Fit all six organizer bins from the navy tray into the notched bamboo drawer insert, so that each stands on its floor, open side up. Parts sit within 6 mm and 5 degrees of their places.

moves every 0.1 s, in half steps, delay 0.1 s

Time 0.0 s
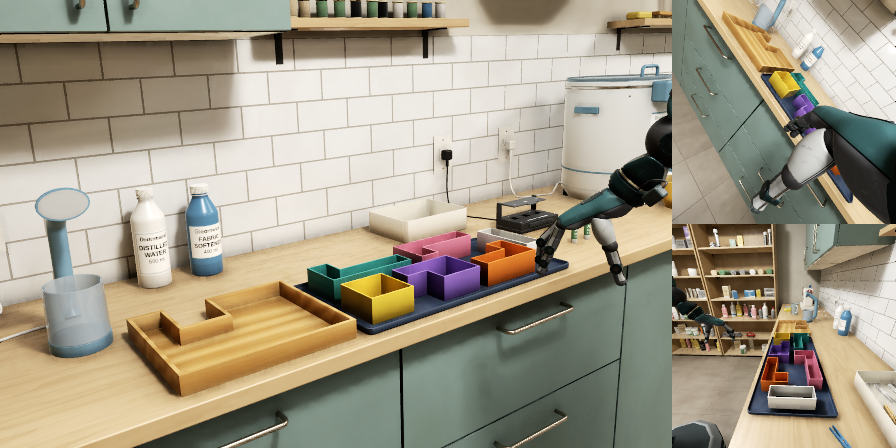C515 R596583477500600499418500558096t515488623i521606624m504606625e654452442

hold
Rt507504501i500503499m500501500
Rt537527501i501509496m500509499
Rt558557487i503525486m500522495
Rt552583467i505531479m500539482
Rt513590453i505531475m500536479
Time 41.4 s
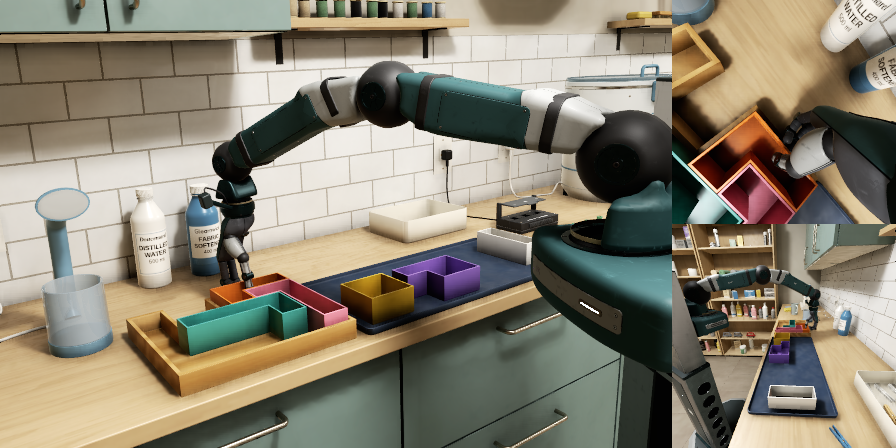C515 R458600522542579455447562558007t516543622i523564601m505566608e524512483

R497478502
R498456501t500498501
R507440503t499496502
R535436507t499495502
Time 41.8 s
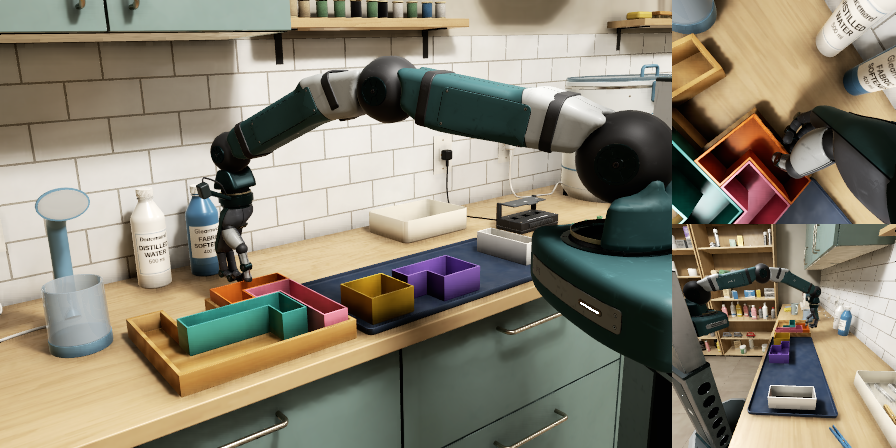C515 R458594523542579455447561558007t516542622i523564601m505566608e524510483

R569446514t499496502
R601466521t499497501
R618486524
R623498525500500500500
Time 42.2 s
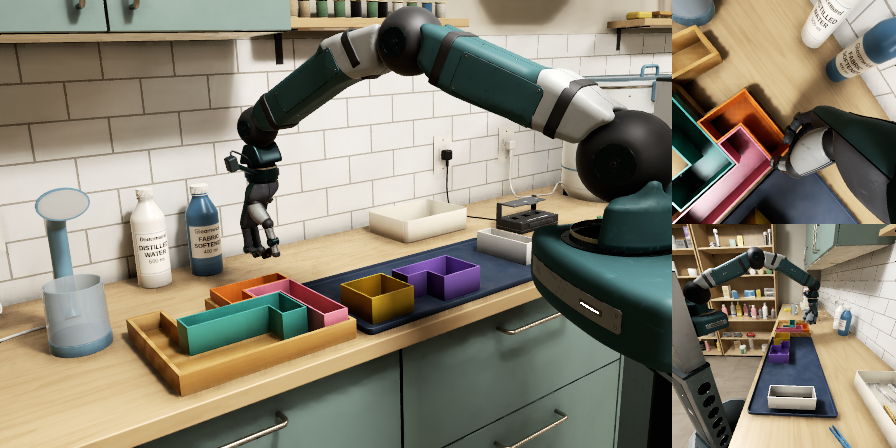C515 R474585526541579455447561559012t515538624i523564601m505566608e532494483

R626500525
R626498525
R625498524500500500500
R623500525
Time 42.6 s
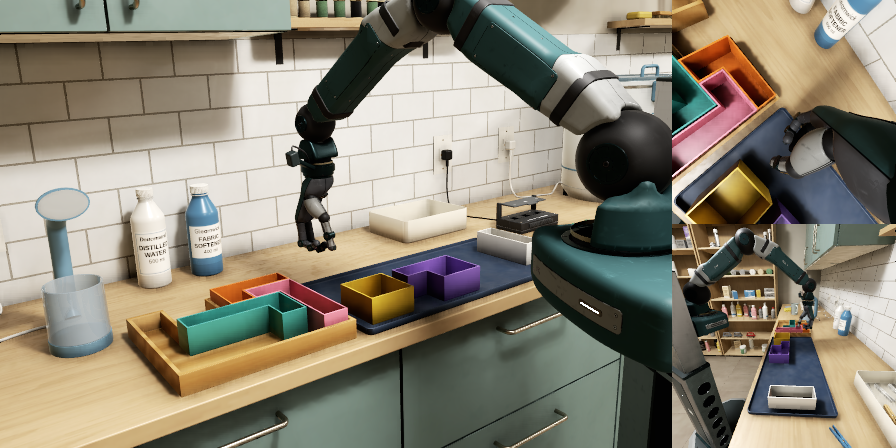C515 R497585531541579455447561559013t515537624i523564601m505566608e546479485

R625500527
R625500527
R623500525500500500500
R618506524
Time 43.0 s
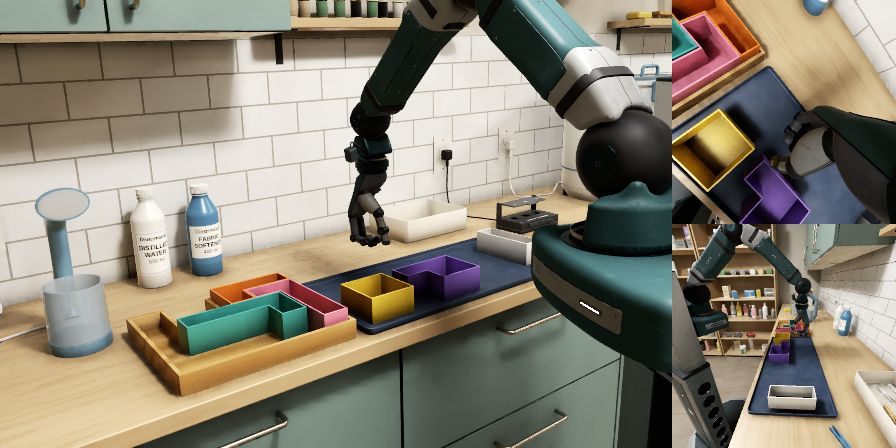C515 R526585537540580455447561559013t515537624i523564601m505566608e559472486

R606512521
R571518513
R535518507
R511514502
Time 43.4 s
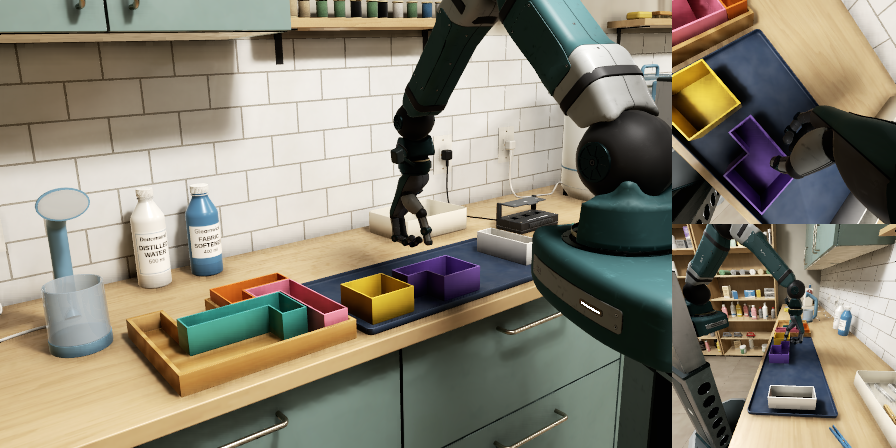C515 R544587540540580455447560559013t515537624i523564601m505566608e568469488

hold
hold
hold
R495516503
R495534506
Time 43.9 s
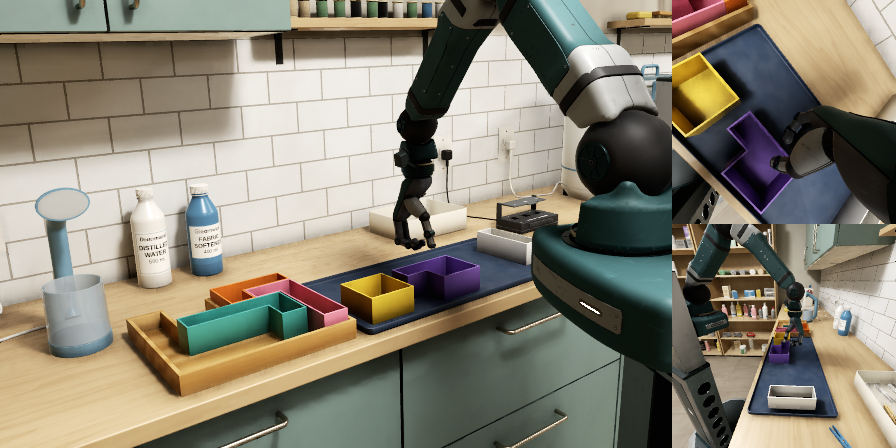C515 R545588540540580455447561559013t515537624i523564601m505566608e569470489

R496546505
R500546503
R502536499503500500500
R504524495
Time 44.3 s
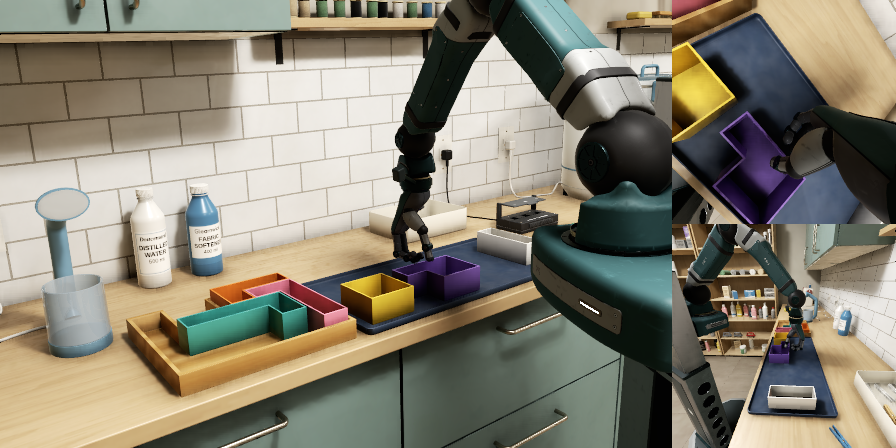C515 R544597541541579455447561559013t515537624i523564601m505566608e567475494

R504512495
R502506499500500500500
hold
hold
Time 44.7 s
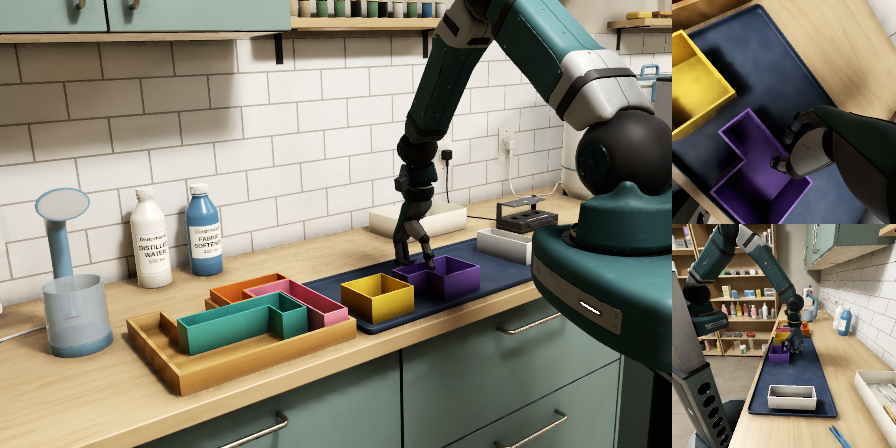C515 R545600541540580456446560560013t515537624i523564601m505566608e566476495

Rt502510498
Rt504519492
Rt504519492
Rt504518490
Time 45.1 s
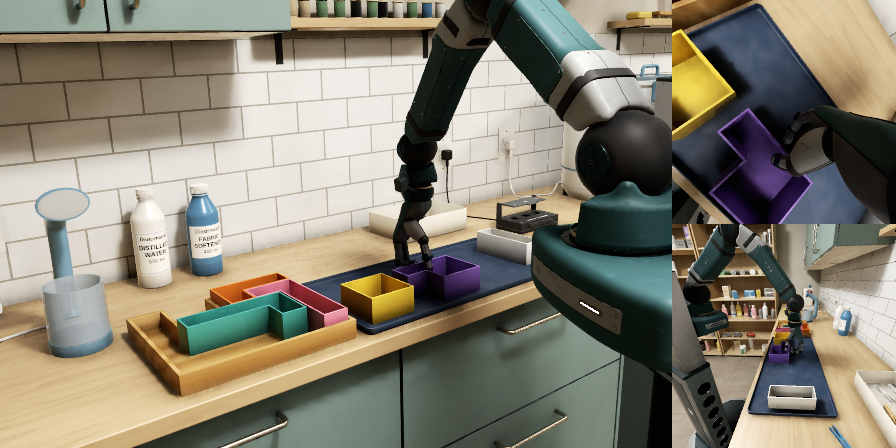C515 R545600541540580455446560559005t517545622i523564601m505566608e566476495

Rt504517489
Rt503517488m500499500
Rt503517488i500499500
Rt502516488
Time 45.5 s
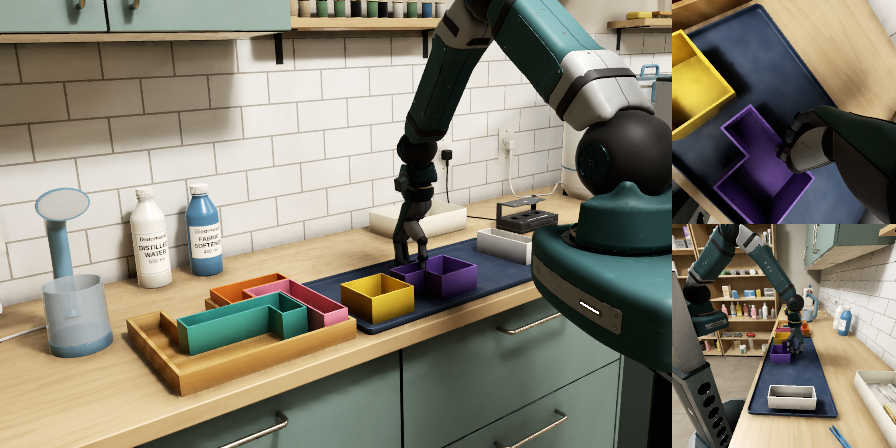C515 R545600541540580455446560559000t519555617i523565601m505567608e566476495

hold
hold
R500490500
R500478500
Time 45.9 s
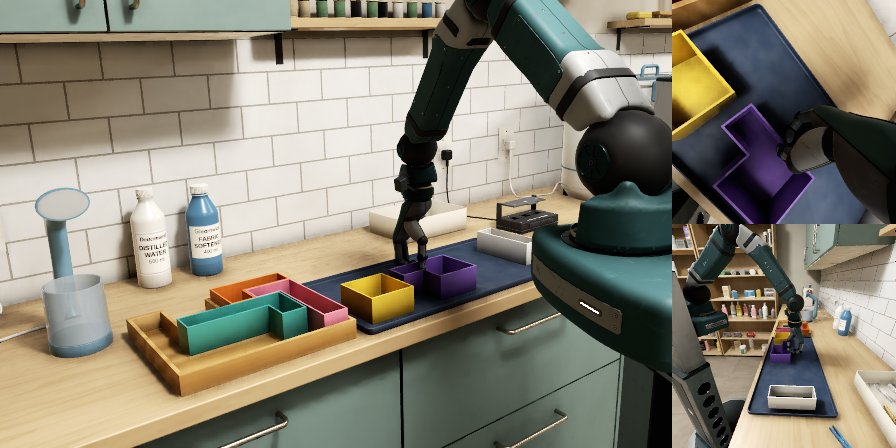C515 R545600541540580455446560559000t519556616i523566601m505567608e566476495

R500456500
R499436498
R495424496500496500500
R489426491500490500500
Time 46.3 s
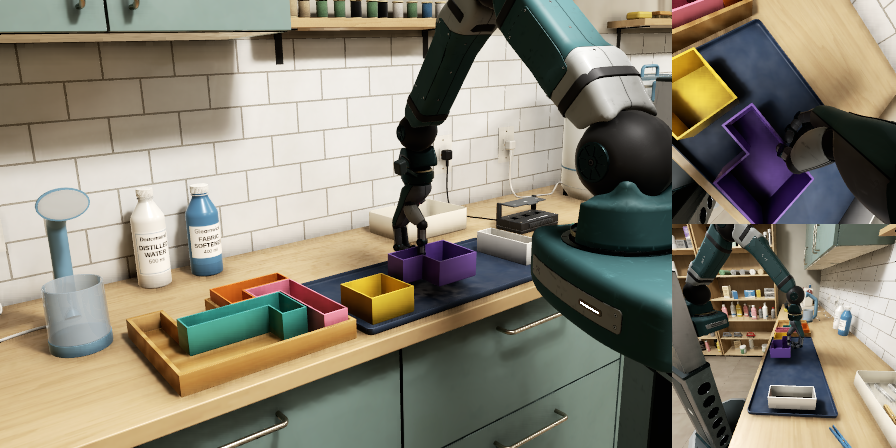C515 R545590541540580456446560560000t519556616i523566601m505568608e568471491

R462440471499464498500
R434458446499438498500
R416478430499420498500
R413492422499414498500
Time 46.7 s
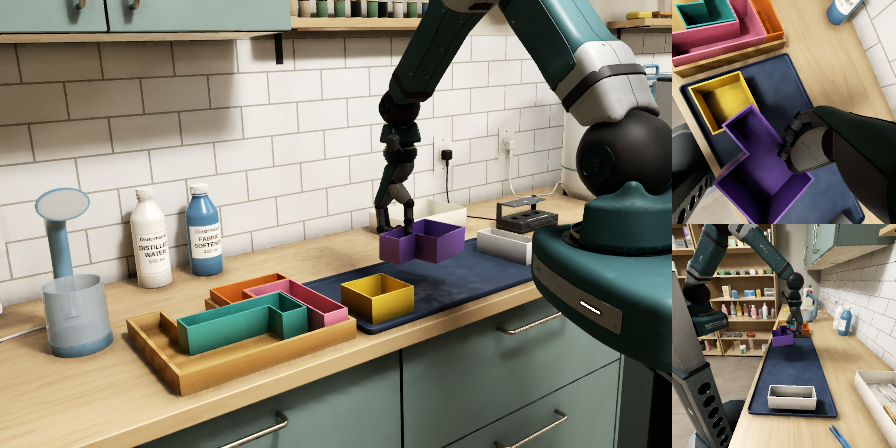C515 R536579534552580470431560540000t519556616i523566601m505568608e567465482

R416500420499412498500
R422502418500412500500
R425502416500414500500
R428500416500414500500
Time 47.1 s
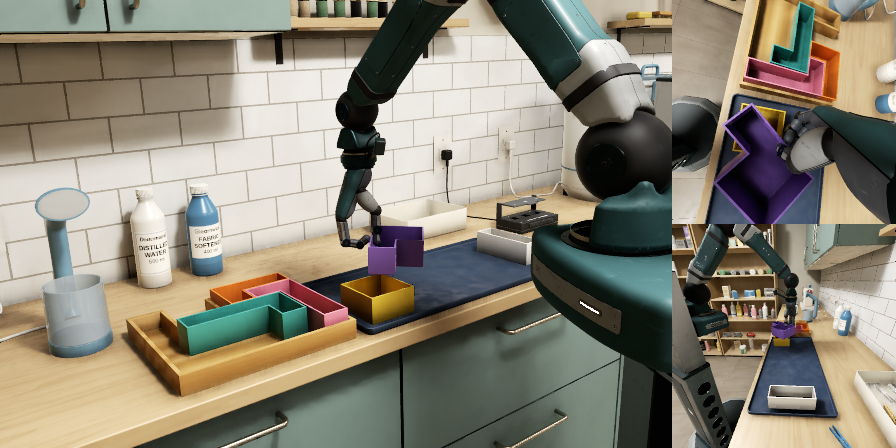C515 R519579519560580506420560492000t519556616i523566601m505568608e558463473

R430500419500412500500
R436500420500412500500
R440502420499412498500
R443502423499412498500
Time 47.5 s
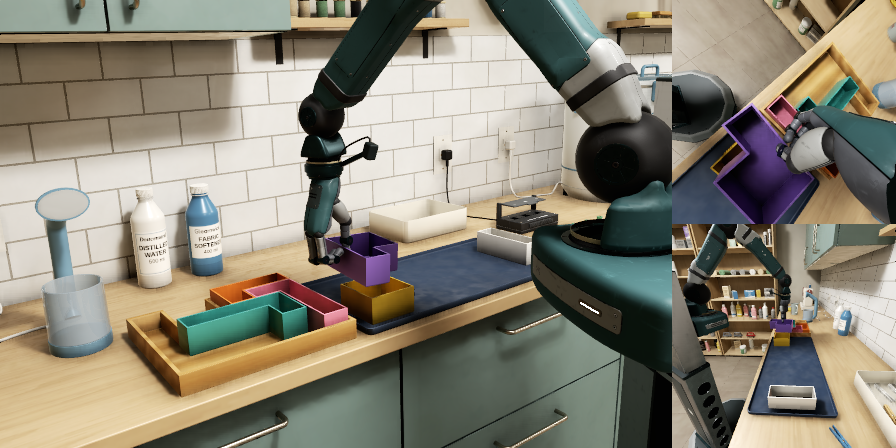C515 R506579505547580537437560451000t519556616i523566601m505568608e553462464

R445502426500412500500
R448500431500414500500
R451500434500414500500
R450500437500412500500
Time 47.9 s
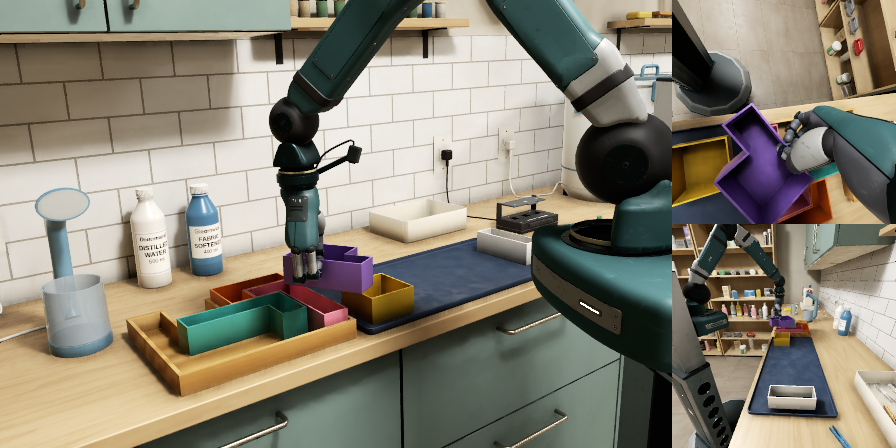C515 R492579489513580559484560422000t519556616i523566601m505568608e548461456

R451500442500412500500
R452500446500414500500
R454508452500416500500
R457516460500424500500
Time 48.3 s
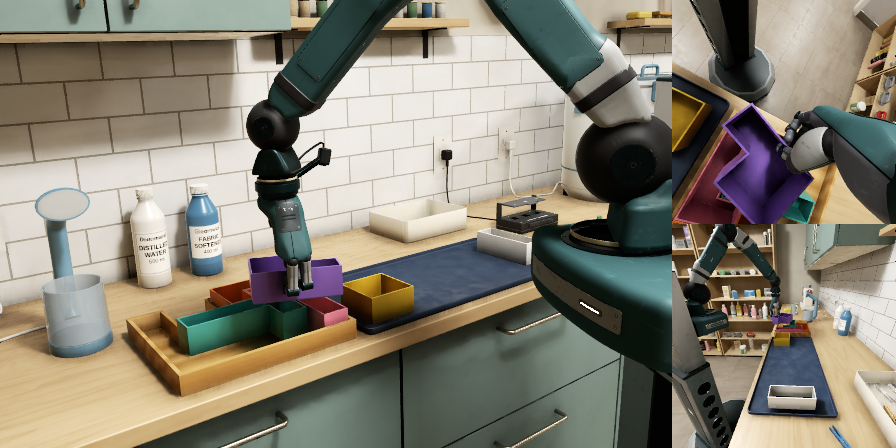C515 R481579477476580555532560427000t519556616i523566601m505568608e546462450

R471520474500448500500
R486520488500476500500
R498512497500492500500
R500504500
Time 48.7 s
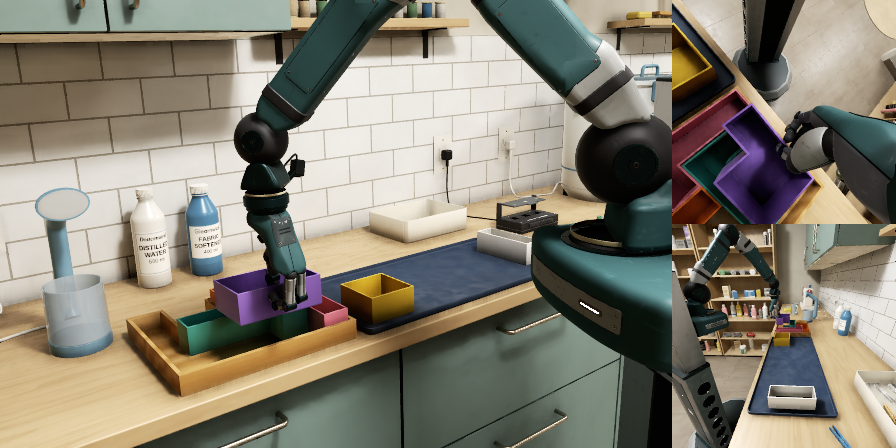C515 R475583471460580545554560441000t519556616i523566601m505568608e542464448

hold
hold
R501504494501500504500
R502506489502498506500
R504508488
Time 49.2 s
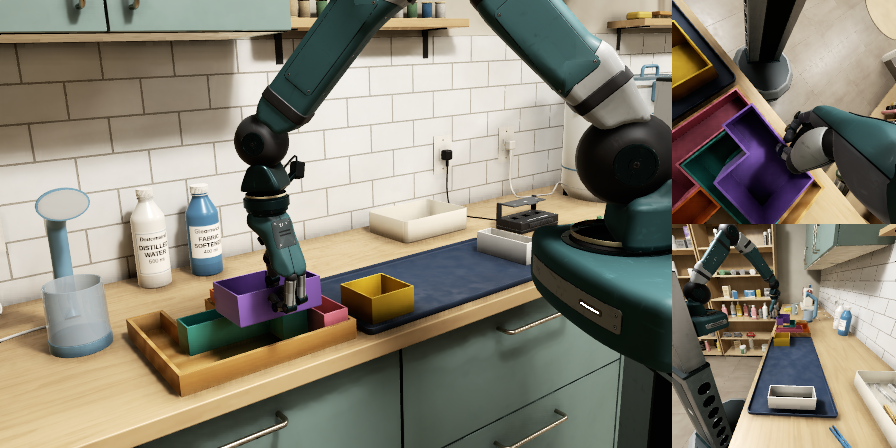C515 R475584471459580545554560441000t519556616i523566601m505568608e541464448

R501510492501498502500
R499518498
R500524503
R501526504
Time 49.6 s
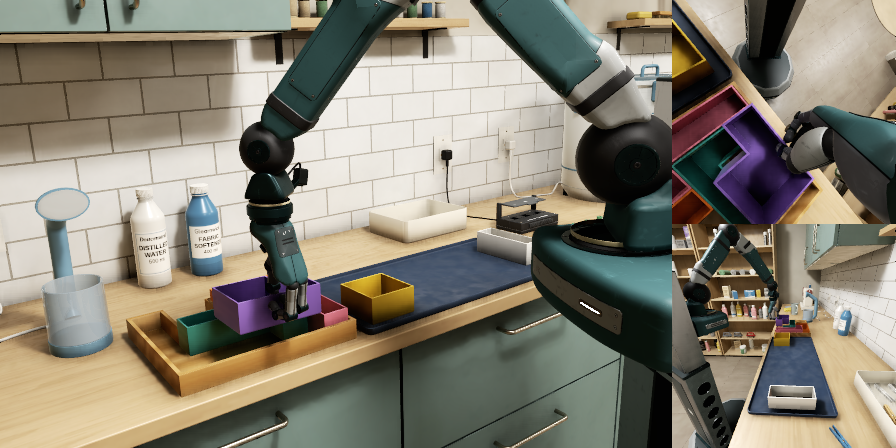C515 R475586469457579544553562442000t519556616i523566601m505568608e541465447

R499526506
R501528504
R501530502
R502530499
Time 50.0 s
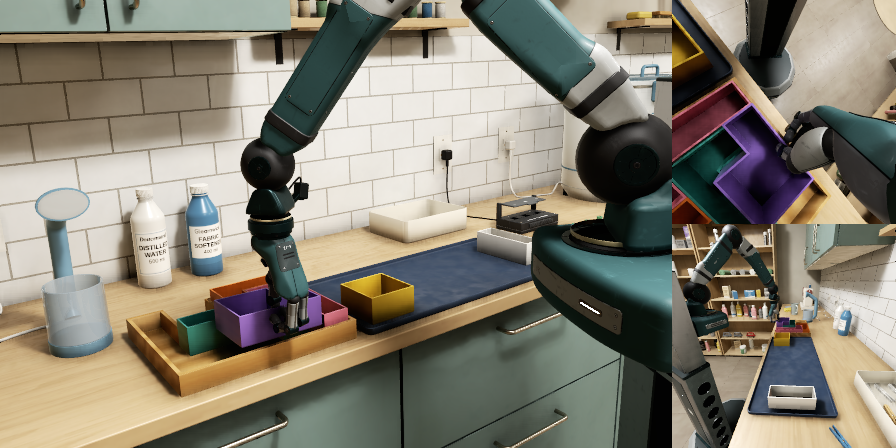C515 R475592470457579544553562442000t519556616i523566601m505568608e537468448

R502528499
R502526499
R503522500
hold
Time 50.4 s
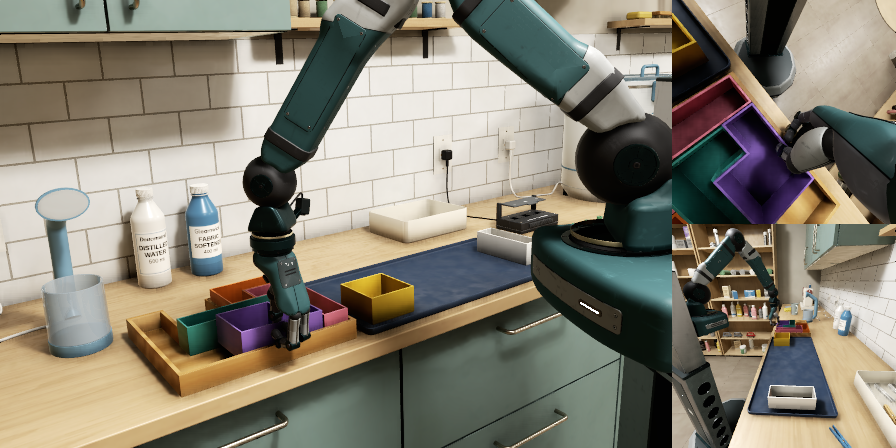C515 R475597470457579544553562442000t519556616i523566601m505568608e534470449

R500504500
hold
R500500500
Rt498493503i500499500m500499500
Rt497485506
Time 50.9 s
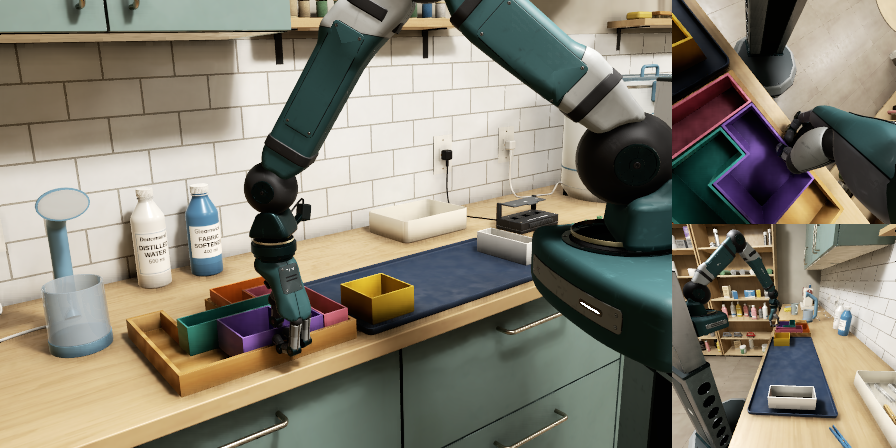C515 R475600470457579544553562442000t519556616i523566601m505568607e533471449

Rt497483506
Rt498485505i500501500m500501500
Rt500498500i500501500m500501500
Rt501505498
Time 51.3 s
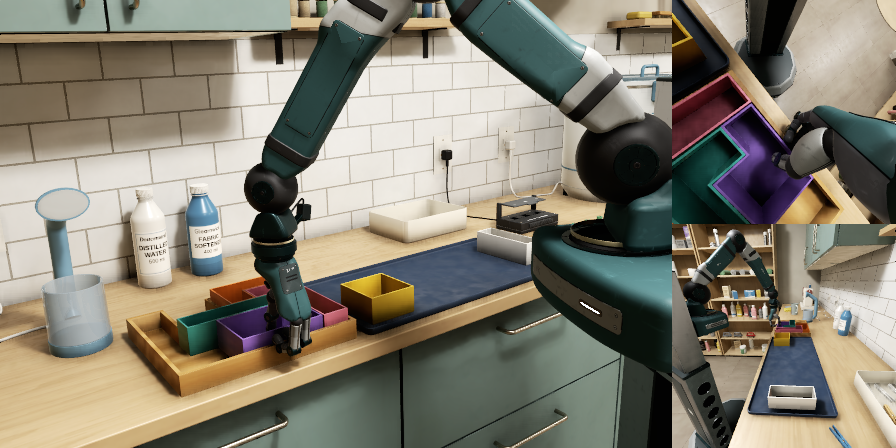C515 R476600470457579544553562442011t516540622i523565601m505567607e534471449

Rt501507498
hold
Rt501503499
hold
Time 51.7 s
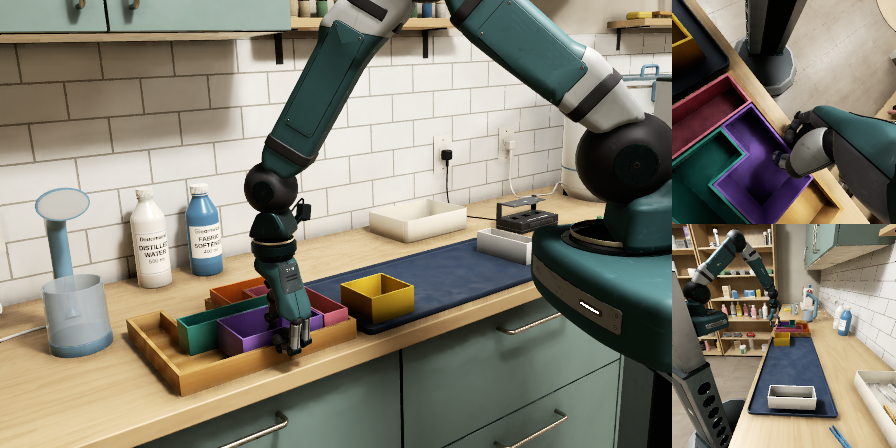C515 R475600470457579544553562442006t517545621i523566601m505567607e534471449

hold
R502492499
R503478498
R502454499t499497502
R506438505500502500500t498494503
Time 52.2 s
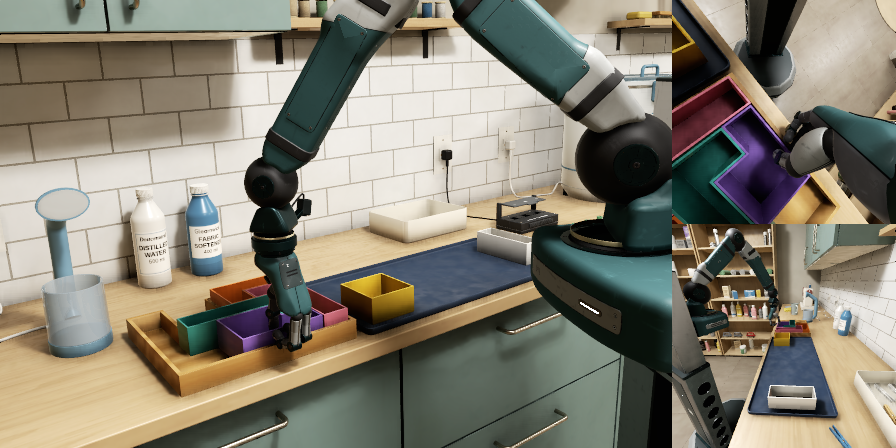C515 R476597470457579544553562442005t518546620i523566601m505568607e535470449

R531438530500512500500t498493504
R560452553500522500500t498494503
R581472575500532500500t499496502
R592490584499536498500
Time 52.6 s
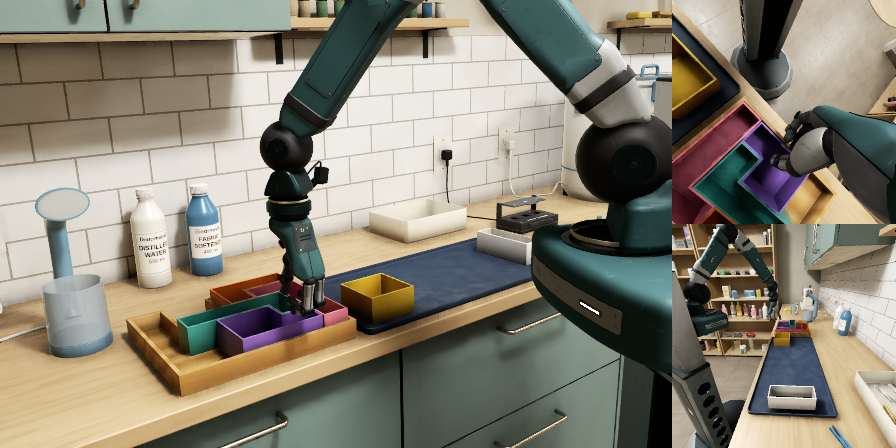C515 R484585477461578549547562437013t516539624i523566601m505568607e544463450

R595500589499538498500t500499500
R597500591499538498500t500499500
R597500591500538500500
R595500589500538500500
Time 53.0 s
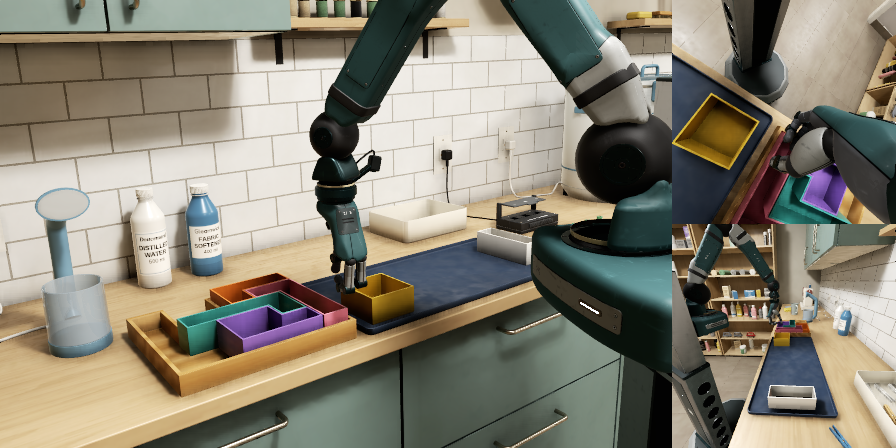C515 R504585496476579557529561427015t515537624i523566601m505568607e554459457

R595500589500538500500
R597500591499538498500
R597500591499538498500
R596502594499538498500
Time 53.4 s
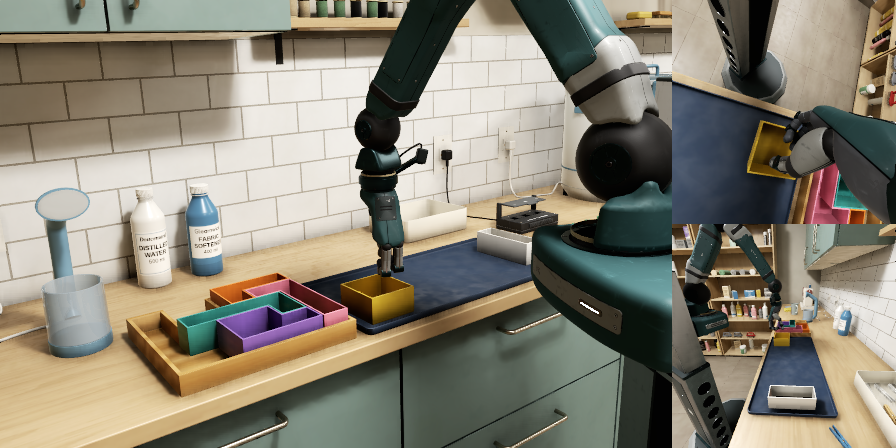C515 R522585512490579561511561422015t515537624i523566601m505568607e562457464

R596500594500538500500
R596500594500538500500
R596500594500538500500
R595502592500538500500
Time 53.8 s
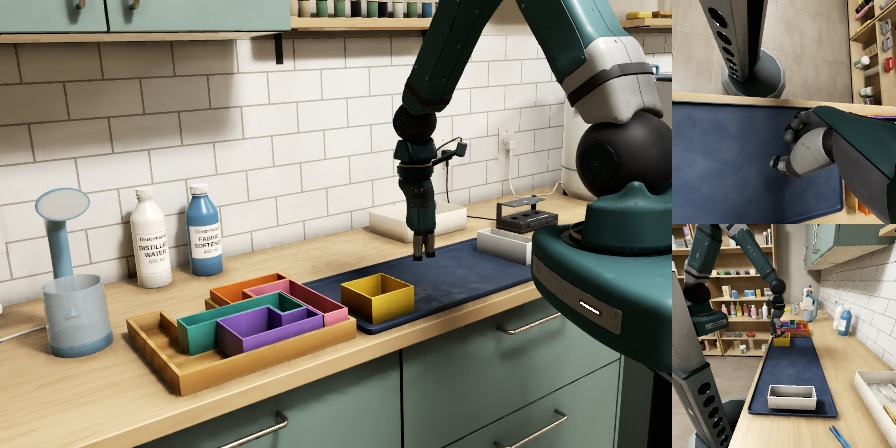C515 R545585533509579560488561421015t515537624i523566601m505568607e569459473

R596500594500538500500
R596500594500538500500
R596500594500538500500
R596502594500538500500
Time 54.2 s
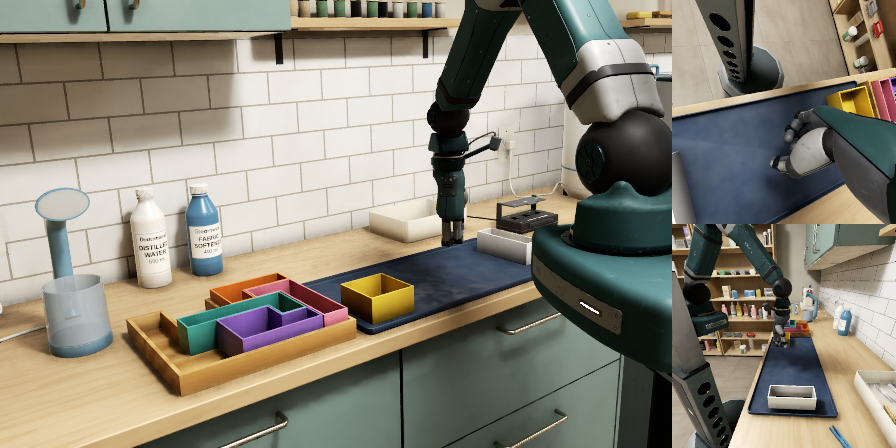C515 R565585552525580555467560427015t515537624i523566601m505568607e576463484

R596502594500538500500
R596502594500538500500
R591506590500536500500
R582512581503532500500
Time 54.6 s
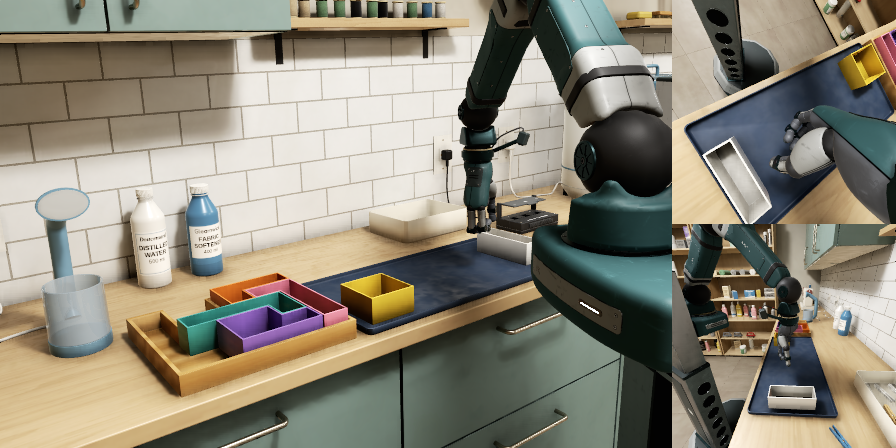C515 R586585571539580546449560438015t515537624i523566601m505568607e584471495

R556518554503522500500
R529520526
R509512509500504500500
hold
